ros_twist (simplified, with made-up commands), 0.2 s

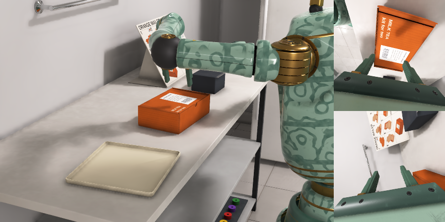R 522 -201 201, 98 -14 -13, -14 -1 -99, 60. L 550 28 157, 3 -31 -95, 100 6 1, 77. Base. Camera -284 1415 632, 50 -79 -34, -84 -54 1

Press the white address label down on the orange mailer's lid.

right_twist: {linear: {x: 0.000, y: 0.000, z: 0.000}, angular: {x: 0.00, y: 0.00, z: 0.00}}
right_gripper: {position: 0.060}
left_twist: {linear: {x: -0.093, y: 0.207, z: 0.077}, angular: {x: 0.00, y: -0.01, z: -0.01}}
left_gripper: {position: 0.079}
cmd_vel: {linear: {x: 0.000, y: 0.000}, angular: {z: 0.00}}
